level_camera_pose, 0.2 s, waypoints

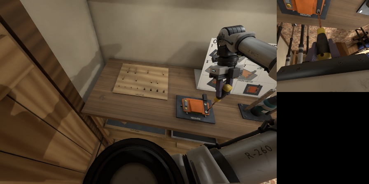R 362 427 322, 13 86 -50, 97 0 25, 33. Base. Camera 627, 0 79 61, 100 0 0
R590607330513586450597500525033 B500500500

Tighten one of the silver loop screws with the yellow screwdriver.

R590608330513586450597500525023
